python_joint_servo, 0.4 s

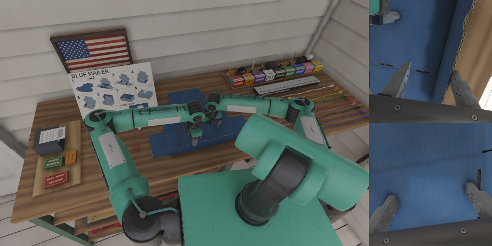R joints 83 24 -96 91 82 -81 59, 600 -59 15, 2 0 -100, 17 -99 0, 106. L joints 87 28 -93 113 82 -87 5, 495 52 81, 6 0 -100, -98 -16 -6, 62. Torso joints 631. Base. Camera -65 179 893, 63 -10 -77, -13 -99 2
right.servo_j([1.442, 0.410, -1.673, 1.589, 1.426, -1.409, 1.027])
right.gripper.move(0.106)
left.servo_j([1.515, 0.482, -1.623, 1.968, 1.436, -1.516, 0.085])
left.gripper.move(0.062)
torso.move(0.631)
base.move(0.000, 0.000, 0.000)

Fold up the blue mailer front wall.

right.servo_j([1.424, 0.397, -1.698, 1.575, 1.398, -1.398, 1.028])
right.gripper.move(0.107)
left.servo_j([1.471, 0.469, -1.658, 1.803, 1.404, -1.457, -0.052])
left.gripper.move(0.060)
